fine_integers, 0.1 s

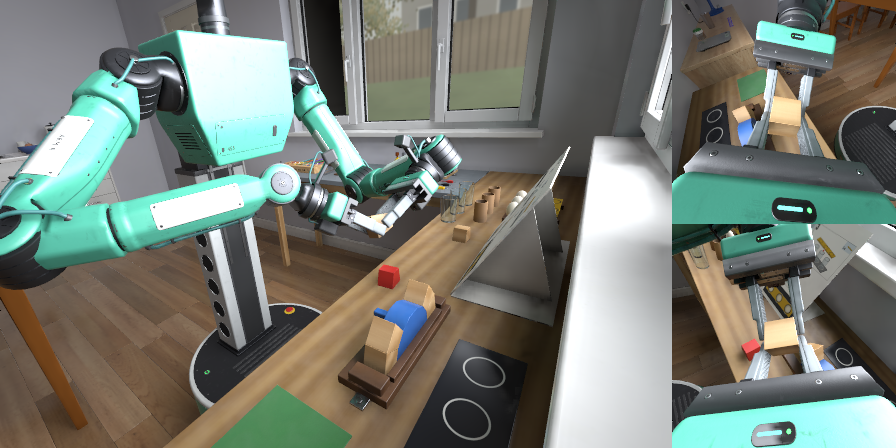R 551 -69 180, 54 65 -54, 84 -42 33, 39. L 558 -45 191, -23 -84 -49, -84 43 -34, 39. Base. Camera 867 -570 430, -59 72 -37, 79 61 -8
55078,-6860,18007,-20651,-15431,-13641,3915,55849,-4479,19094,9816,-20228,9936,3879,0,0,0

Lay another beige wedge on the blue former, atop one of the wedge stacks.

55061,-6885,18021,-20629,-15466,-13716,0,55885,-4417,19100,9810,-20243,9917,5779,-1,4,3
